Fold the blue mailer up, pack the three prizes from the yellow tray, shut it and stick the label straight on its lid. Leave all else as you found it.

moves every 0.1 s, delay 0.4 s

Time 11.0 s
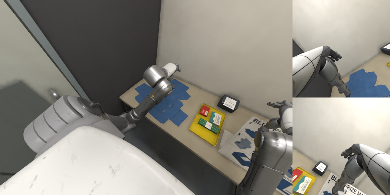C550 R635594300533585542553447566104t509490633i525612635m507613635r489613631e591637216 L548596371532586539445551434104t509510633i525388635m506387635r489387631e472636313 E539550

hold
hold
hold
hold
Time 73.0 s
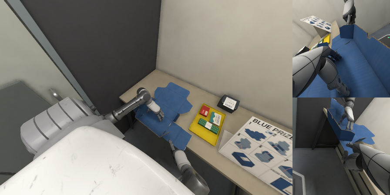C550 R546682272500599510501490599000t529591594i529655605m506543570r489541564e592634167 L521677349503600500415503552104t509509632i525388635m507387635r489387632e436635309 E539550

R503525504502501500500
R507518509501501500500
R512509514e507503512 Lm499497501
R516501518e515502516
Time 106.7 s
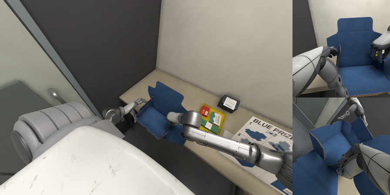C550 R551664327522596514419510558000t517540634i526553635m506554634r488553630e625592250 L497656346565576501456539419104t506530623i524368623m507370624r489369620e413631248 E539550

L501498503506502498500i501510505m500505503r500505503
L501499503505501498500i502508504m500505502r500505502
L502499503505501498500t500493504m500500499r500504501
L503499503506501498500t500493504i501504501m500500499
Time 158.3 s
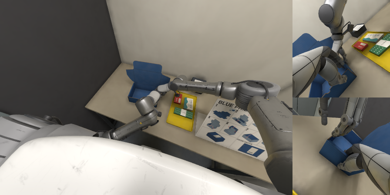C557 R535670363501600505402500519005t519555633i526577636m507576634r490575630e610577301 L520648339505598520449520416035t514475634i525424635m507423638r489423631e435642270 E516557

Rt492514494 L447497525498523504500e424453533
Rt493514494 L452498529497527504500
Rt493514494r500499500 L461499529496525504500
Rt493514493 L478499519497515502500
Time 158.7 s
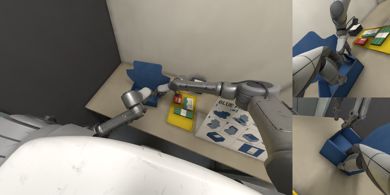C557 R535670363501600505402500519005t519555633i526577636m507576634r490575630e610577301 L502647345505598520432518429035t514475634i525424635m507424635r489423631e411633277 E516557

Rt492514493i499492498
Rt492514494
Rt493514494
Rt493514494r500498500
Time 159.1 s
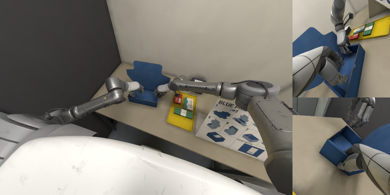C557 R535670363501600505402500520005t519555633i526577636m507576634r490576630e610577300 L487647355505599514412511453035t514475634i525424635m507424635r489423631e389612291 E516557

Rt493514494
Rt493514493
Rt493514493
Rt493514493
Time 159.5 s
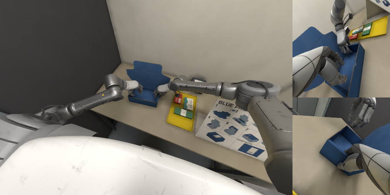C557 R535670363501600505402500520005t519555633i526577636m507576634r490575630e610577301 L487647356505599514412511453035t514475634i525424635m507424635r489423631e388612292 E516557

Rt493514494
Rt493514494
Rt493514494
Rt493514494 Le509512494
Rt493514493 Le520526485
Rt493514493 Le529535479
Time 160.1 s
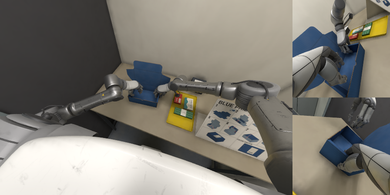C557 R535670363501600505402500520005t519555633i526576635m507576634r490575631e610577301 L487647356505599514412511453035t514475634i525424635m507424635r489423631e388612291 E516557

Rt493514493 Le535535477
Rt493514494 Le539534478
Rt493514494 Le543532479
Rt493514494 L500500499e546530480
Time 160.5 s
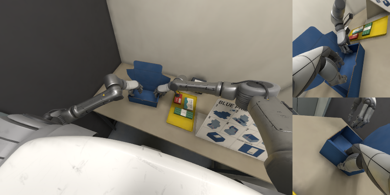C557 R535670363501600505402500520005t519555633i526576635m507576634r490575631e610577301 L487647356506599514412512453035t514475634i525424635m507424635r489423631e395620286 E516557

Rt493514494r500498499 Le550526482
Rt493514494 Le551522484
Rt493514493 Le539514490
Rt493514493
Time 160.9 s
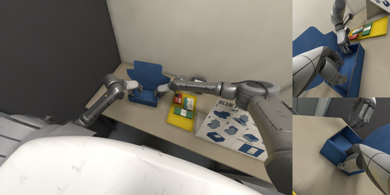C557 R535670363501600505402500520005t519555633i526576635m507576634r490575631e610577301 L487647356506599514412512453035t514475634i525424635m507424635r489423631e411633276 E516557

Rt493514493r500499500
Rt493514494
Rt493514494
Rt493514494 L499500501500501501500
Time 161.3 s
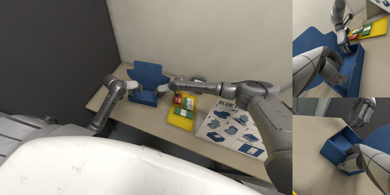C557 R535670363501600505402500520005t519555633i526576635m507576634r490575630e610577301 L487647356506599514412512453035t514475634i525424635m507424635r489423631e425639271 E516557

Rt493514494 L490501512498510502500
Rt493514494 L480503525496521504500
Rt493514494 L473503534494528505500e469470560
Rt493514493 L472503536493529504500e478467561
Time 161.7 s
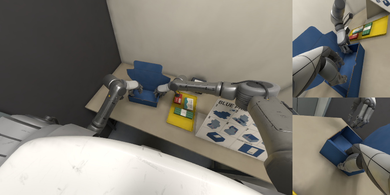C557 R535670363501600505402500520005t519555633i526576635m507576634r490575630e610577301 L487647356505599514412511454035t514475634i525424635m507424635r489423631e425639271 E516557

Rt493514493 L475502533494526503500
Rt493514493 L480500527495522503500
Rt493514494 L488499516497514502500
Rt493514494
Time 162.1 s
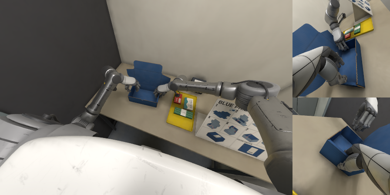C557 R535670363501600505402500520005t519555633i526577635m507576634r490575630e610577300 L477649367502600505401503486035t514475634i525424635m507424635r489423631e415629291 E516557

Rt493514494m500495498
Rt493514494
Rt493514493
Rt493514493
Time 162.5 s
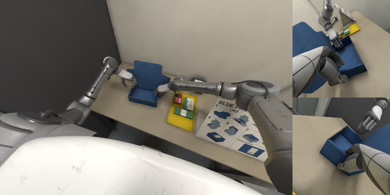C557 R535670363501600505402500520005t519555633i526577635m507576634r490575630e610576300 L471649375500600499400501507035t514475634i525424635m507424635r489423631e412621304 E516557

Rt493514493
Rt493514494
Rt493514494 L500498498
Rt493514494
Rt493514494
Rt493514493
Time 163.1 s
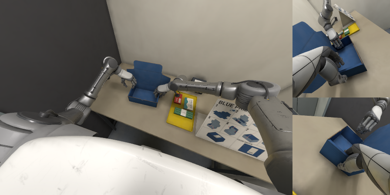C557 R535670363501600505402500520005t519555633i526577635m507576634r490575630e610577300 L472649375500600500400500507035t514475634i525424635m507424635r489423631e412621304 E516557

Rt493514493
Rt493514493
Rt493514494 L501497498500498501500
Rt493514494 L502494497500494501500
Rt493514494r499498500 L503493495500488500500
Rt493514494 L503495493501480500500
Rt493514494 L503497491501473500500
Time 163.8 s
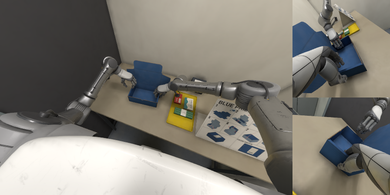C557 R535670363501600505402500520005t519555633i526577635m507576634r490575630e610577300 L471649375500600500400500506035t514475634i525424635m507424635r489423631e412621303 E516557

Rt493514493r500498499 L504498490500471500500e511520473
Rt493514493 L504498491500472500500e515519475
Rt493514493 L504499492500475500500e516517478
Rt493514494 L502503494501481500500
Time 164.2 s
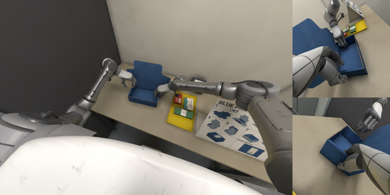C557 R535670363501600505402500520005t519555633i526577635m507576634r489575631e610577300 L472647373500600500402500480035t514475634i525424635m507424635r489423631e412625296 E516557

Rt493514494 L498510497501488500500
Rt493514494 L495512499
Rt493514494 L497507499
Rt493514493 L499502499500500501500
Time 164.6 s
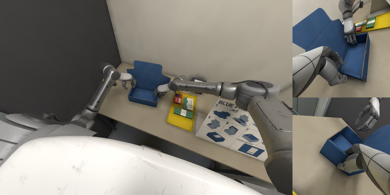C557 R535670363501600505402500520005t519555633i526576635m507576634r489575630e610577301 L473648370500600500415500447035t514475634i525424635m507424635r489423631e417632287 E516557

Rt493514493
Rt492514493 L501499499500500500500
Rt492514494
Rt493514494
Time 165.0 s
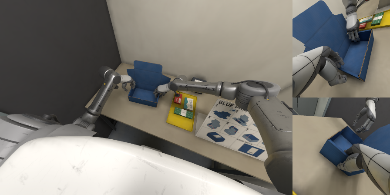C557 R535670363501600505402500520005t519555633i526577635m507576634r489575630e610577301 L472651370500600500417500444035t514475634i525424635m507424635r489423631e418633284 E516557

Rt493514494 L500501499
Rt493514494 L500505499
Rt492514494 L500509499
Rt492514493 L501509498
Rt492514493 L501508498
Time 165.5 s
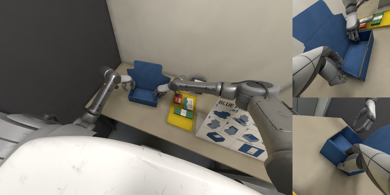C557 R535670363501600505402500520005t519555633i526576635m507576634r489575630e610577301 L472651370500600500417500443035t514475634i525424635m507424635r489423631e418633284 E516557

Rt492514493 L501509498m500499501
Rt492514494 L501512498
Rt492514494 L501514497m500497503
Rt492514494 L500515496
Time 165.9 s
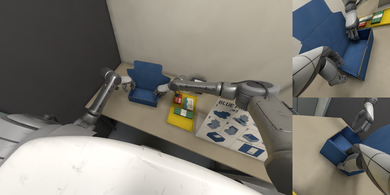C557 R535670363501600505402500520005t519555633i526577635m507576634r489575630e610577301 L472654370500600500418500443034t514475634i525424635m506425634r489423631e418634283 E516557

Rt492514494 Lm500494505
Rt492514494r500499500 L499513496m501493507
Rt492514494
Rt492514493 Lm501492508
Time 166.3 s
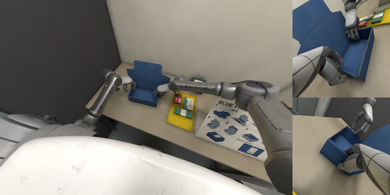C557 R535670364501600506402500520005t519556633i526577635m507576634r489575630e610577301 L473656371501600502418502443033t514475634i525424635m506428631r489423631e418634283 E516557

Rt492514493 L498509496m501490508r499499501
Rt492513493 L497503496m501489509
Rt492513494 L497496497m501489508
Rt492513494 L498490498m501489506
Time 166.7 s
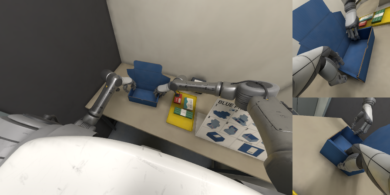C557 R535670364501600506402500520005t519556633i526577635m507576634r489575630e610577301 L473656372501600503418503443033t514475634i525424635m506428631r489424631e418635283 E516557

Rt492514494 L501485499498501501500m501490504r501501499
Rt492514494r500498500 L504480499499503500500m500497500
Rt492514494 L505481499499507500500m500505497e500493516
Rt492514494 L503489501499512500500m499507496e498491518
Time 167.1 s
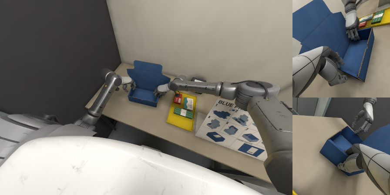C557 R535670363501600505402500520005t519555633i526577635m507576634r489575630e610577301 L472654371500600502418501443035t514475634i525424635m507424638r488423632e418634283 E516557

Rt492514494 L500497504500515500500
Rt492514493r500498499 L498501506500517500500
Rt492514493 L498501506500519500500m500501499
Rt492514493 L498501506500519500500
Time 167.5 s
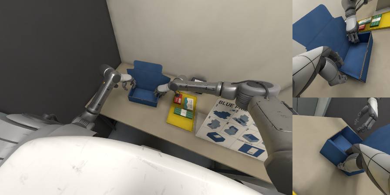C557 R535670363501600505402500520005t519555633i526577635m507576634r489575631e610576301 L474647370500600500414500449037t514475634i525424635m507420638r489424631e417631288 E516557

Rt492514494 L499501506500519500500
Rt492514494 L499501506500519500500
Rt492514494 L499501505500519500500
Rt492514494 L499501505500519500500
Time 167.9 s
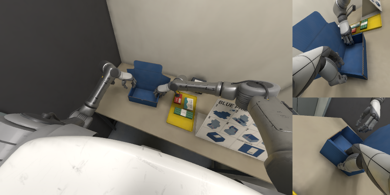C557 R535670363501600505402500520005t519555633i526577635m507576633r489575630e610577300 L473648373500600500404500472035t514475634i525424635m506423636r489424631e413626296 E516557

Rt492514493 L499501504500515500500
Rt492514493 L499500502500508500500
Rt492514493
Rt492514494
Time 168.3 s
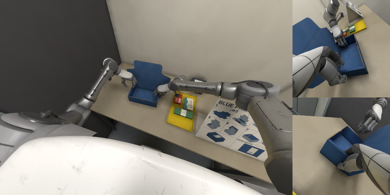C557 R535670363501600505402500520005t519555633i526577635m507576634r489574630e610577300 L472649376500600500400500499035t514475634i525424635m506424635r489424631e411620304 E516557

Rt492514494
Rt492514494
Rt492514493 L501499499
Rt496508497i500495499m500497499r500499500
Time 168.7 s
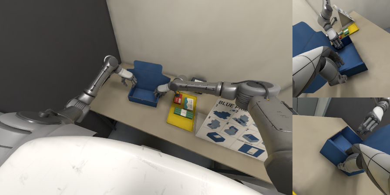C557 R535670363501600505402500520005t519555633i526577635m507576633r489575630e610577300 L472649377500600500400500510035t514475634i525424635m506424635r489424631e411619306 E516557

Rt500501500i500499500m500499500r500499500
Rt500499500i500501500m500501500r500501500
hold
Rt500500499i500501500m500501500r500502500
Rt500499500i500501500m500502500r500502500
Rt499496500i500505500m500504500r500505500
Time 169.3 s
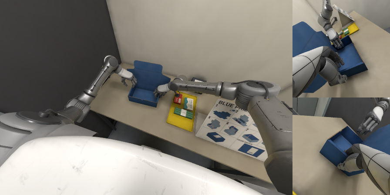C557 R535670363501600505402500520007t519554634i526577636m507576634r489575630e610577300 L472649377500600500400500509035t514475634i525424635m506424635r489424631e412619306 E516557

Rt498486500i500506500m500508501r500507501
Rt497483501i499505500m499506501
Rt497482501i499501500r499502501
Rt498486501i499499500m499500501
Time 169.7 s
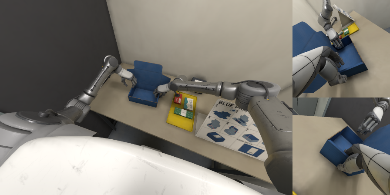C557 R535670363501600505402500520011t519552633i526580636m508579634r489578630e610577300 L472649377500600500400500509035t514475634i525424635m506424635r489424631e412619306 E516557

Ri500498500r500498500
Ri500497500m500498500r500498500
Ri500497500m500497500r500497500
Ri500497500m500497500r500497500
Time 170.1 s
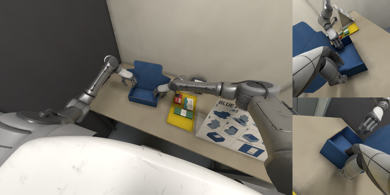C557 R535670363501600505402500520036t516532634i525584636m507585635r489583631e610577300 L472649377500600500400500509035t514475634i525424635m506424635r489424631e412619306 E516557

Ri500497500m500497500r500497500
Ri500497500m500497500r500497500
Ri500497500r500497500
Rm500497500r500497500
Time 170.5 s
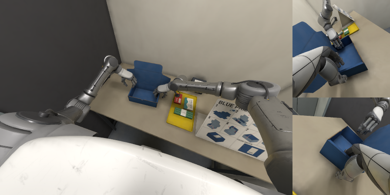C557 R535670363501600505402500520036t515529634i525580636m506582635r489579631e610577300 L472649377500600500400500509035t514475634i525424635m506424635r489424631e412619306 E516557

Rm500497500r500497500
Rm500497500
Rm500497500
R500492498t499497500i500503500m500501500r500503500
R500479498i500502500m500501500r500503500
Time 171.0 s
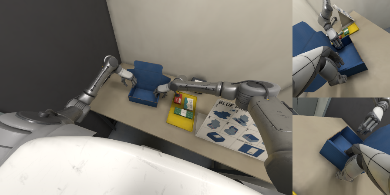C557 R535670363501600505402500520033t515528634i525577636m506578635r489575631e610577300 L472649377500600500400500509035t514475634i525424635m506424635r489424631e412619306 E516557

R500467499i500501500m500501500
R501460498500501500500i500499500
R500462497499504500500i500498500e509475502
R499471495498509501500i500498500e508479501
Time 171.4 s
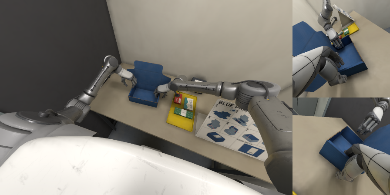C557 R535668363501600505402500520034t515527634i525578636m506576635r489575631e611574300 L472649377500600500400500509035t514475634i525424635m506424635r489424631e412619306 E516557

R498482493497514501500
R497489492496517501500
R498492492497515502500
hold
